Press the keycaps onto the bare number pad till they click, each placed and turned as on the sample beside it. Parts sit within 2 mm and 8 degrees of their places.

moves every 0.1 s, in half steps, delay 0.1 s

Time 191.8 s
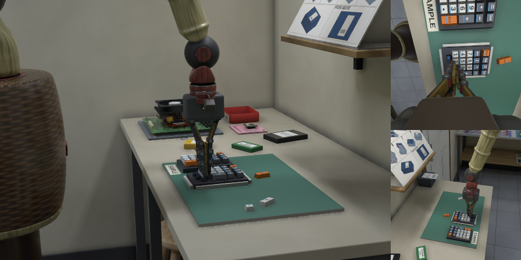C513 R499606616500600500598500522000e459441612

hold
hold
R497514501501500498537
R497502501
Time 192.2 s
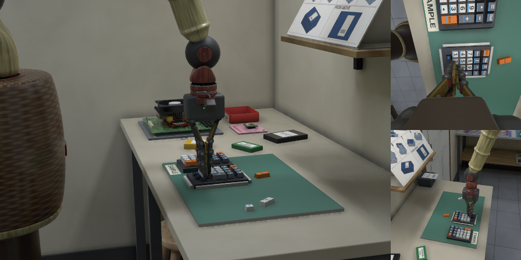C513 R499606616500600500598500522000e459442612

R498486499
R504472501
R525472508501496498500
R554482516500490500500
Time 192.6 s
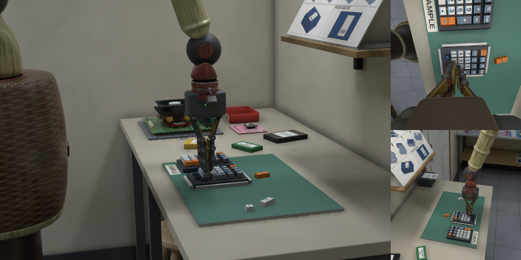C513 R501603617500600500598500522003e457439612

R592494527500484500500
R617498534500480500500
R619502534500478500500
R602508528500478500500
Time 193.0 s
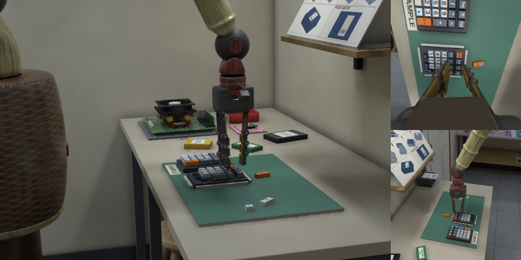C513 R523603623499600500594501535042e465447615

R571514520501484498500
R542518512501490496500
R517522506501494496500
R506524502
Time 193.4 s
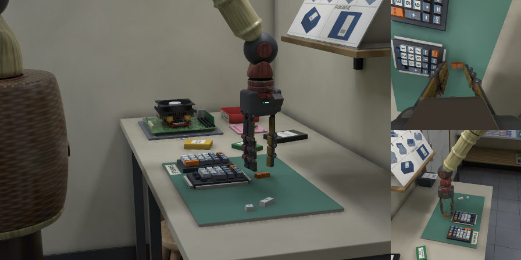C513 R534606626499600500590501543043e469454617

R500520500
R498514499
hold
hold
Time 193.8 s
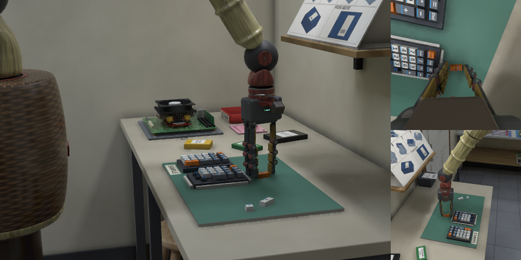C513 R535611627500600500590500544043e471458617

Re513508505
hold
hold
hold
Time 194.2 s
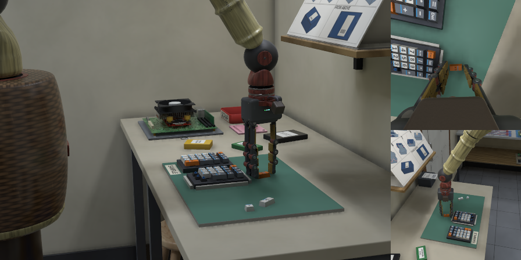C513 R535610627500600500590500544043e471457617

R498498499500500500489
hold
hold
hold
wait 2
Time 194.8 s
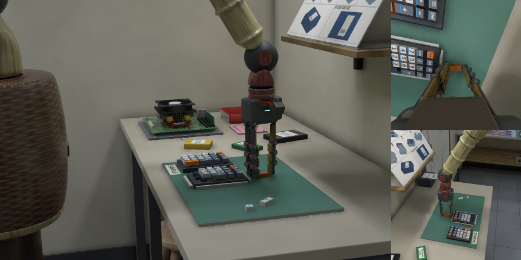C513 R535611627500600500590500544034e471458617

R496490499500502500500
R496480499500504500500
R491466495500512500500
R482456492500524500500
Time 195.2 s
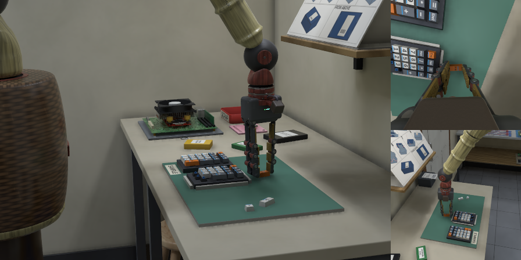C513 R535609627500600500591500542034e471456617

R472456488500540500500
R463468485500554500500
R456482481500568500500
R452492479499580502500
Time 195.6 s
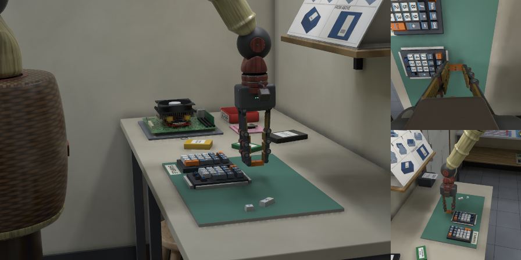C513 R530602624501600500598499518034e467448616

R451496477499592502500
R446498478500602500500
R446496478500608500500
R446496478500612500500
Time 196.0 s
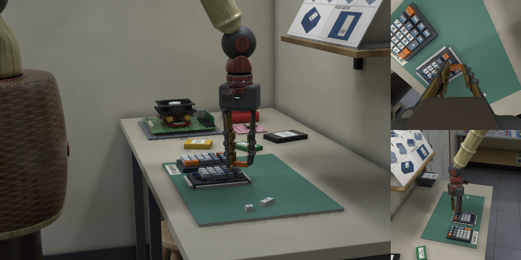C513 R520601620500600500590500456034e463444614

R450496479500616500500
R450498479501620503500
R454498480501620503500
R460496482500618500500
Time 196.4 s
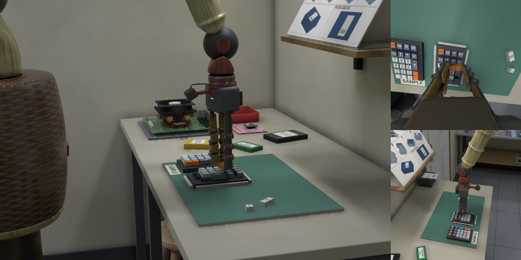C513 R509601616500600500529500404034e459440611

R463498485499614502500
R468496487500610500500
R472498490500602500500
R477496492500594500500
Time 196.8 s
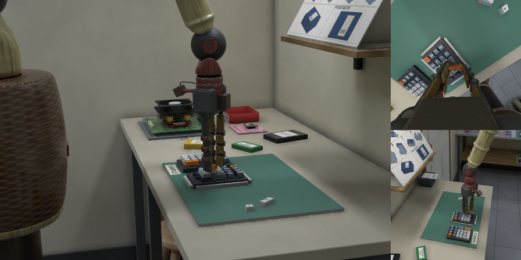C513 R501601612500600500443500418034e456437609

R483496494500584500500
R487498494500572500500
R491502497500558500500
R494504498500542500500
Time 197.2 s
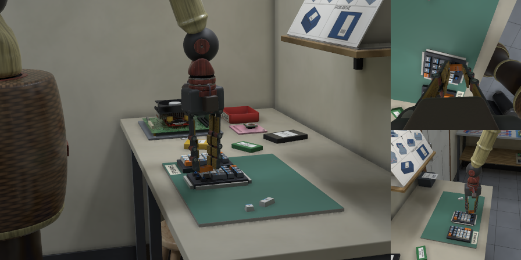C513 R499601611500600500410500457034e456436608

R496504499500526500500
R496502499500512500500
R498500499500504500500
hold
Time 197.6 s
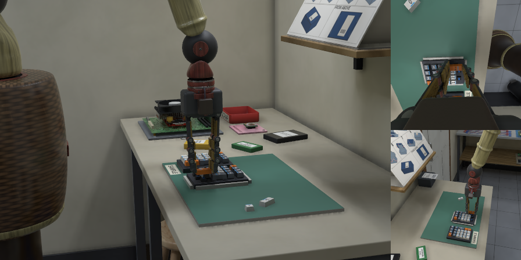C513 R498602611500600500403500478034e456437608

R498498499
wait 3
R497500501
R497502501500502500500
R497506501
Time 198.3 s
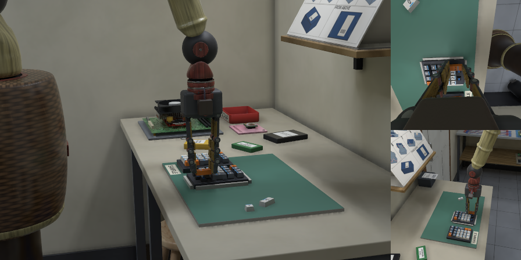C513 R498603611500600500402500478034e457438608

R500508500
R500508500
R498506499
hold
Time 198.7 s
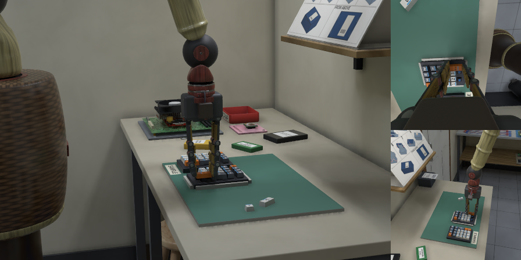C513 R498605611500600500402500479034e457439608

hold
R496502501500500500505
hold
hold
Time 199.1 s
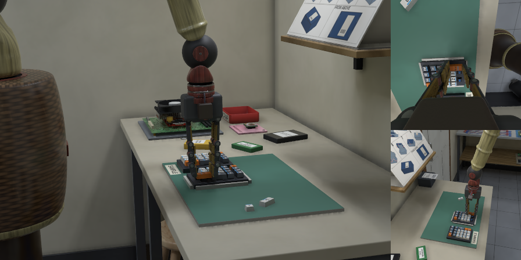C513 R498605611501600500402501479034e457439608

hold
hold
hold
R498498499
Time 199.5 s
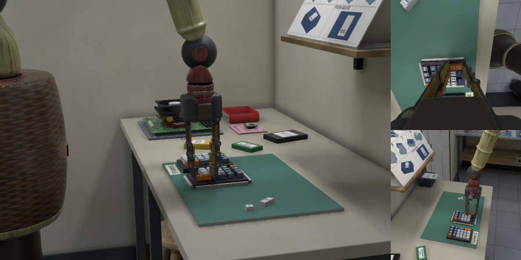C513 R498605611501600500402501479039e457439608

R496494499
R497492501
hold
hold
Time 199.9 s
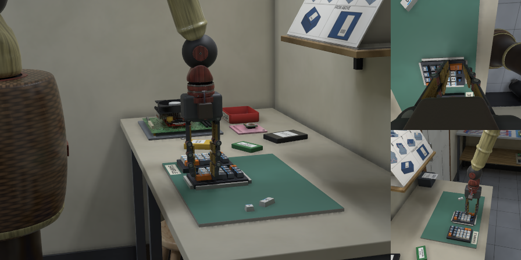C513 R498605611500600500402500479040e457439608

R496496499
hold
R499496497500500500460
hold
hold
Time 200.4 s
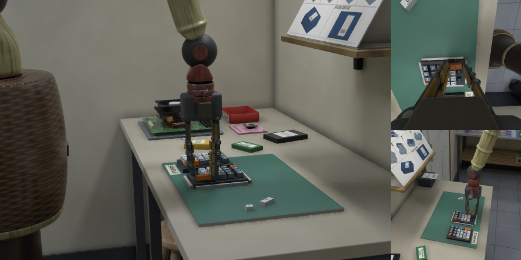C513 R498604611500600500402500479040e457439608

R497498501
hold
hold
hold
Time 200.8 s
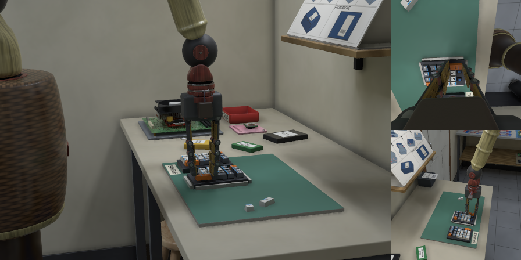C513 R498605611500600500402500479032e457439609

hold
hold
hold
hold
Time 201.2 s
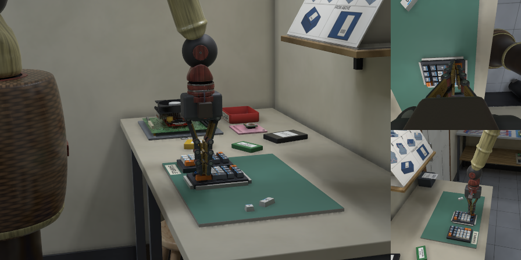C513 R498605611500600500402500479000e457439609

hold
R498500499
R499504497
R499512497
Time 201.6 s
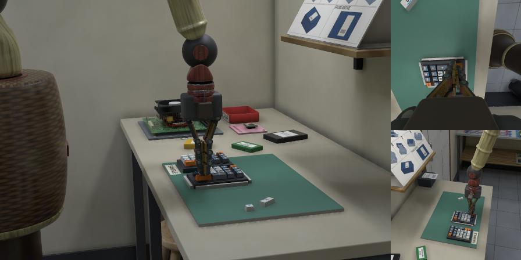C513 R498605611500600500402500479000e457439608

R496518499
R496520499
R496524499
R496526499
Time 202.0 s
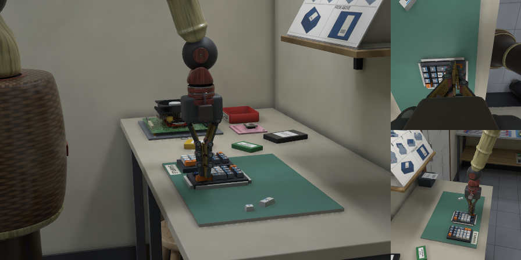C513 R498606611501600500402501479000e458441608

hold
hold
hold
R494514500500500500518
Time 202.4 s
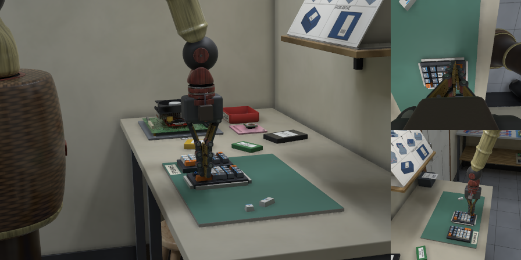C513 R498606611500600500402500478000e459441608

R494502500
R494486498
R499472496500502500500
R515472480500512500500
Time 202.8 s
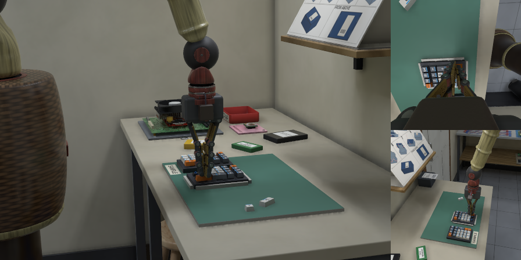C513 R498605611500600500402500478008e458440608

R538482458501526498500
R567494428500546500500
R591498406500564500500
R601504397500576500500
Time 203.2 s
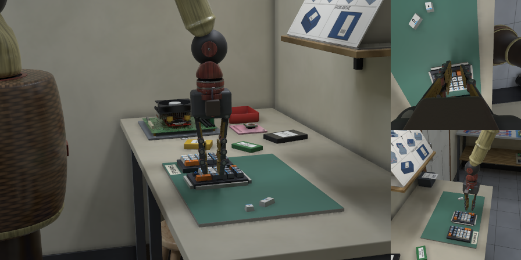C513 R506602603500600500400500496024e459440603

R595508401498578499500
R580516415498574499500
R563520433499564497500
R540524457499544497500
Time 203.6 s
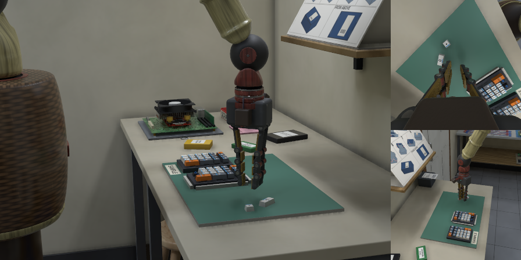C513 R526604583499600501412499548024e466449591

R525522475497526497500
R510518491
R503512497
R499504502500500500500
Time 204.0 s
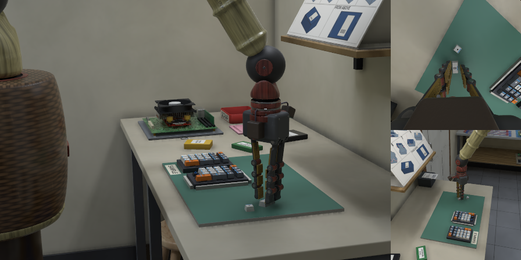C513 R533610576500600500425500566024e470457587

R497500501500500500500
hold
hold
hold
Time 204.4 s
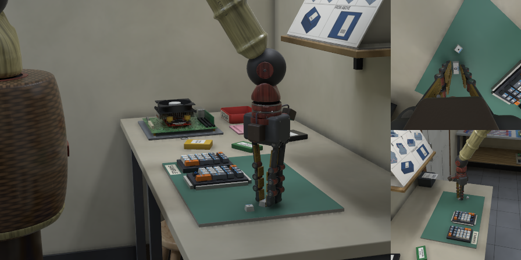C513 R533611576500600500425500566024e470457587

hold
hold
R496496505
hold
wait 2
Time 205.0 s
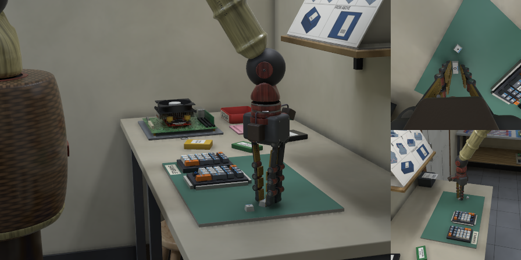C513 R532611577500600500425500566024e470457587

R497496501500500500489
hold
hold
hold
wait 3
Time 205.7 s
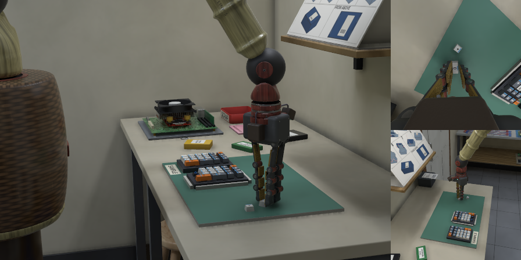C513 R532611577500600500425500566015e470457587

hold
R497494501
R494486506500498500500
R487474514500494500500
R466460539500482500500
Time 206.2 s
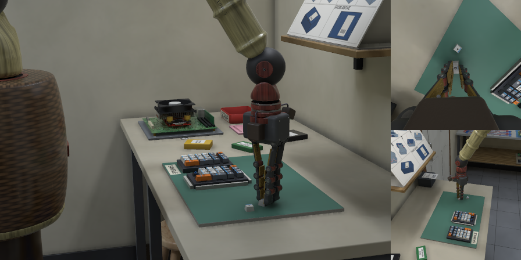C513 R532610577500600500425500566015e470456587

R441454567500470500500
R418460591500456500500
R410474604500446500500
R406488608500440500500
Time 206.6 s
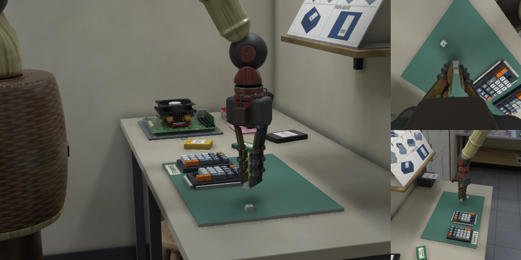C513 R522602589500600500413500550015e464445595

R409494606501436503500
R417498594501436503500
R427498583502440501500
R440500564502450501500
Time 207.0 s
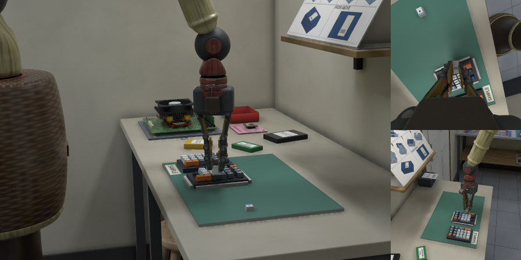C513 R502601612500600499400500503015e456437611

R456498548502462501500
R471502530501478503500
R483504519501490503500
R493506508
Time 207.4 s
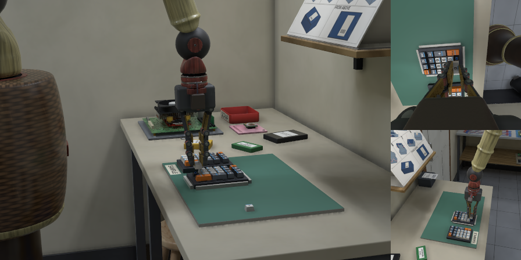C513 R494601621500600500402500480015e453436615

R497504501
hold
hold
R498496499
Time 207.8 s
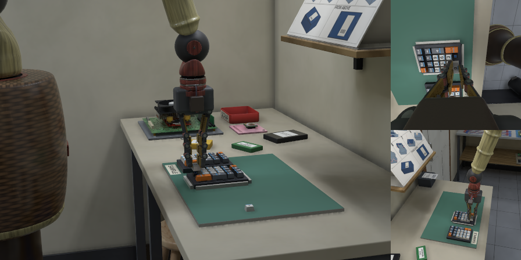C513 R493603622500600500402500479015e454437616

hold
hold
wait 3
R499498496
hold
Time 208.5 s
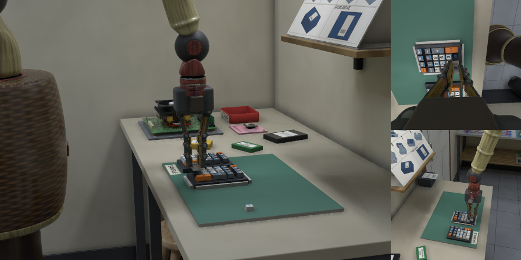C513 R493603622500600500402500479015e454437616

hold
hold
R498500499
R498502499
R498506499
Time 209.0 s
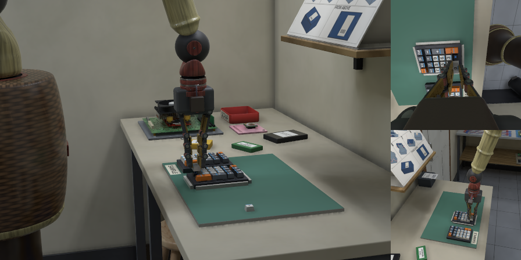C513 R493603622500600500402500479015e454437616

R498508499501498498500
R498508499
R498506499
hold
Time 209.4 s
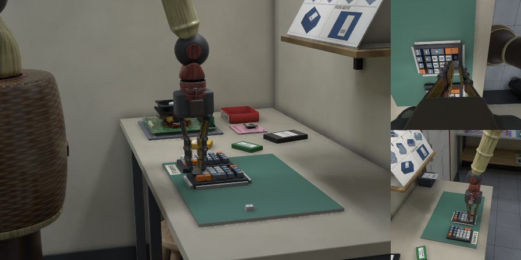C513 R493605622500600500402500478015e455439616

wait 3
R497498497500500500505
hold
Re517504506
hold
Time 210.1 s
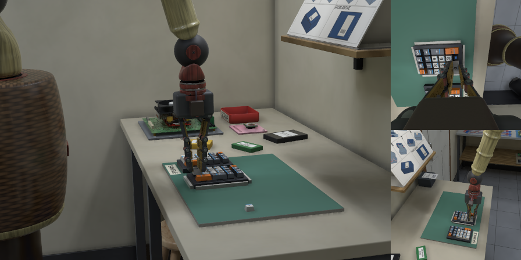C513 R493605622501600500402501478015e455439616

hold
R500500500
R500498500
R500492500
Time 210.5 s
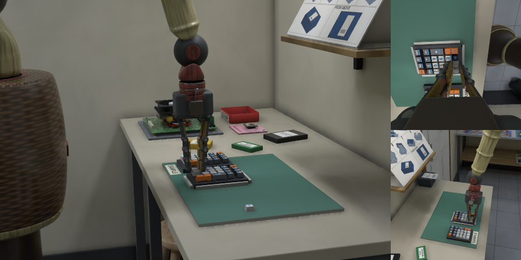C513 R493605622500600500402500478020e456438616

hold
R498492499
hold
hold
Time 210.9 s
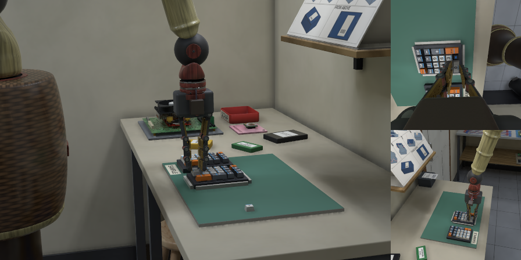C513 R493605622500600500402500478020e455438616

hold
R499498497500500500480
hold
hold
hold
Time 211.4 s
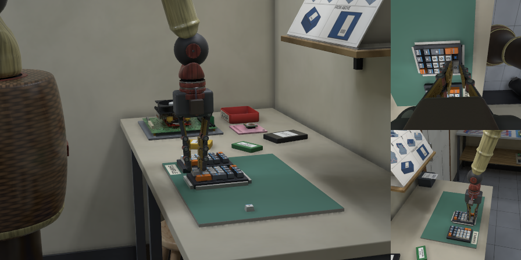C513 R493605622500600500402500478018e455438616

hold
hold
hold
hold
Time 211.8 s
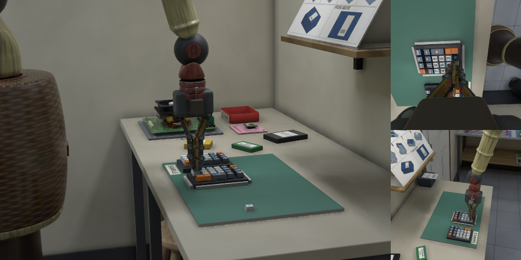C513 R493605622500600500402500478000e455438616

R498500499
R498504499
R499512497
R499518497
